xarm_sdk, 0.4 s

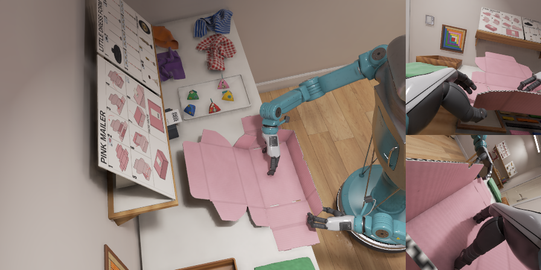R 615 -31 794, 27 4 -96, -5 100 3, 95, tips 13 -10 124, 19 102 125, 4 100 126. L 492 234 816, 45 -72 -52, -89 -37 -26, 50, tips 15 -14 124, 21 -80 125, 4 -79 125. Base. Camera 821 821 2213, 3 -59 -80, -98 12 -12
right.set_servo_cartesian([615.1, -30.9, 794.3, 178.5, 15.8, -177.8])
right.set_gripper_position(845)
right.move_thumb(12.7, -9.6, 123.7)
right.move_index(19.3, 101.7, 125.4)
right.move_middle(4.2, 100.0, 125.6)
left.set_servo_cartesian([491.8, 233.8, 816.4, -153.8, -54.5, -89.2])
left.set_gripper_position(442)
left.move_thumb(15.3, -14.5, 124.2)
left.move_index(21.1, -79.6, 125.2)
left.move_middle(3.9, -79.2, 125.1)
base.move(0.0, 0.0, 0.0)

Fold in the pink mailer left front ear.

right.set_servo_cartesian([616.2, -33.3, 777.9, 179.2, 15.1, -177.5])
right.set_gripper_position(714)
right.move_thumb(14.7, -3.6, 125.6)
right.move_index(21.3, 98.6, 126.5)
right.move_middle(4.2, 101.0, 125.6)
left.set_servo_cartesian([546.6, 221.3, 813.3, -155.4, -53.2, -92.2])
left.set_gripper_position(444)
left.move_thumb(15.4, -14.6, 124.2)
left.move_index(21.3, -79.8, 125.2)
base.move(0.1, 0.0, 0.0)
